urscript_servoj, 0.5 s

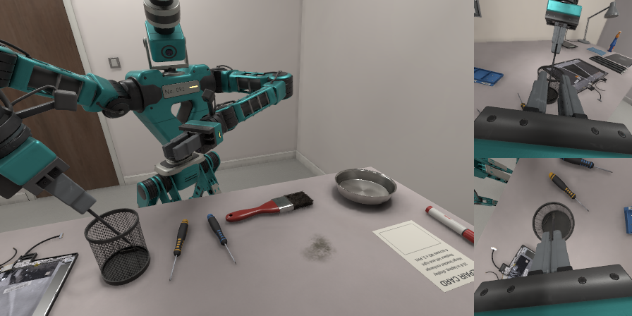R joints -37 123 21 67 -34 91 -106, 442 -450 170, -6 42 -91, 99 11 -2, 5. L joints 88 6 -99 98 -18 -15 -74, 408 -255 179, 21 -97 -9, -98 -21 0, 21. Torso joints 140. Camera 846 -504 369, -64 65 -41, 73 68 -7
servoj([-0.6461, 2.1448, 0.3750, 1.1677, -0.6000, 1.5843, -1.8465]) # right
rq_move(243) # right
servoj([1.5354, 0.1071, -1.7286, 1.7050, -0.3093, -0.2576, -1.2864]) # left
rq_move(199) # left
set_torso([0.140])

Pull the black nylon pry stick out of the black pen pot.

servoj([-0.6425, 2.1434, 0.3777, 1.1796, -0.5899, 1.5826, -1.8355]) # right
rq_move(255) # right
